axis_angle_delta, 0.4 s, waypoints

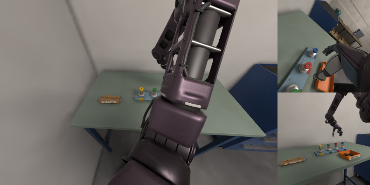R 125 -546 1017, 0 0 -100, -95 -32 0, 70, tips 12 -2 104, 20 81 106, 5 81 105, -8 34 55, -18 33 50. Base. Head -61 46. Camera 89 -74 1370, 33 -61 -72, -88 -48 0

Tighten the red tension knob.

position: -0.7 0.9 1.0; rotation: -0.01 0.00 1.00 8.6; thumb: 0.0 0.0 0.0; index: 0.0 0.0 0.0; middle: 0.0 0.1 0.0; ring: 0.0 0.0 -0.1; little: 0.0 0.0 0.0
base: 0.0 0.0 0.0
